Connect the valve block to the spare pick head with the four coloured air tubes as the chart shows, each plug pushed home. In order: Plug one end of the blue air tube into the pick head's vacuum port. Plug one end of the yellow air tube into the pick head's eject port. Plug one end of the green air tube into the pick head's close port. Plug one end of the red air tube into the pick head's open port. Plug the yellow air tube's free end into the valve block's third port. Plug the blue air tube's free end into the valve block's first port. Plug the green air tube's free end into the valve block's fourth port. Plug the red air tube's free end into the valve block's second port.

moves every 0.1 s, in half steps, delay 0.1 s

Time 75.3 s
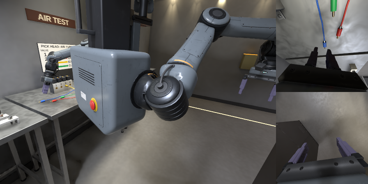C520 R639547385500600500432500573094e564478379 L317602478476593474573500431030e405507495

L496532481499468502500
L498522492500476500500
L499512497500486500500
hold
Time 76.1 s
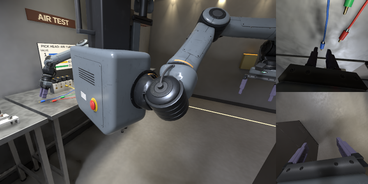C520 R639547385500600500432500573094e564478379 L317608475481593469585500447030e400510494

L500524500
L500532500
L500534500
L500526500
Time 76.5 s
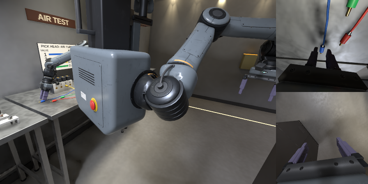C520 R639547385500600500432500573094e564478379 L317614475481593469585500447030e399512494

L500516500
L501508503
hold
hold
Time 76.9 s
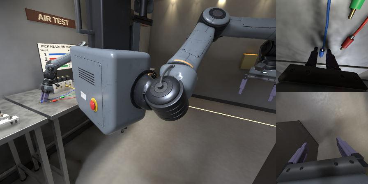C520 R639547385500600500432500573094e564478379 L317616475481593469585500447030e398513494

L498498499500500500470
hold
L500500500
hold
hold
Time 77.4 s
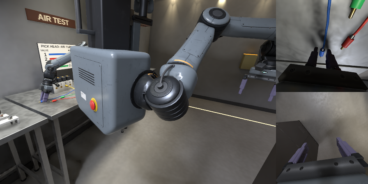C520 R639547385500600500432500573094e564478379 L317616475481593469585500447016e398513494

hold
hold
hold
L500492500
L502484501500504500500
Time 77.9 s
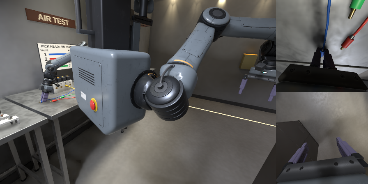C520 R639547385500600500432500573094e564478379 L317616475481593469585500447015e398513494

L502472504500512500500
L502458504500522500500
L503448507500530500500
L506446513501534498500e533474507
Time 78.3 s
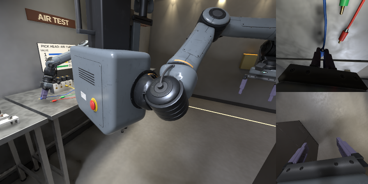C520 R639547385500600500432500573094e564478379 L317607476476593473575500434015e404510496

L508446521500534500500e536474506
L511448528498534499500
L514454535498534499500
L518460539500534500500
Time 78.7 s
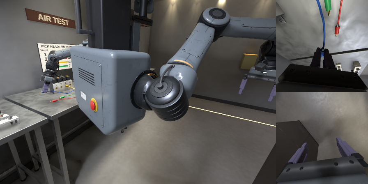C520 R639547385500600500432500573094e564478379 L320596482470593480555500416015e412505497

L519468545500534500500
L520478550500534500500
L520490555500534500500
L519498557500534500500
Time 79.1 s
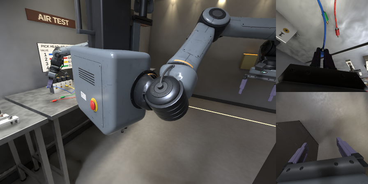C520 R639547385500600500432500573094e564478379 L324590493465593489531500405015e421503499

L519508557500534500500
L517516556501534498500
L514522553501534498500
L510528551502534501500e507510504
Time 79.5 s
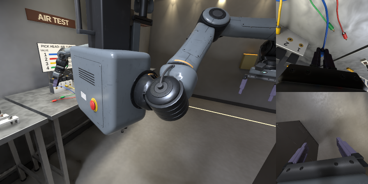C520 R639547385500600500432500573094e564478379 L328593504464593497508500400015e424504500

L506534551502536501500e498512503
L502536546500536500500
L493536538500534500500
L487534532500534500500
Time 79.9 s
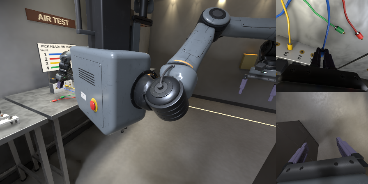C520 R639547385500600500432500573094e564478379 L328601516465593508477500403015e422509501

L482526524502530501500
L481516519502524501500
L485508512500514500500
L491502506500506500500
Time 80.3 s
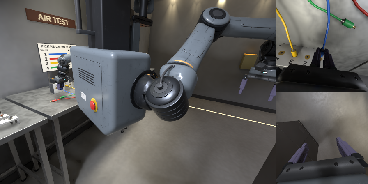C520 R639547385500600500432500573094e564478379 L325605520466593514460500408015e417513501

L494500501
L498500499
hold
hold
L495500504
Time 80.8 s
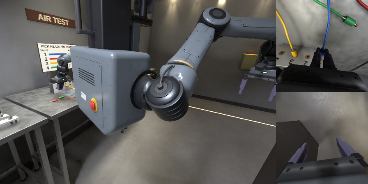C520 R639547385500600500432500573094e564478379 L324606520467593515459500409015e416513501

L490500505
L488500504
L490500505
L491500504
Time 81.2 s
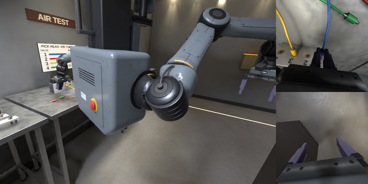C520 R639547385500600500432500573094e564478379 L322606521467593515459500409015e414514501

L491498504
L491498504
L489498503501500503500
L492498502
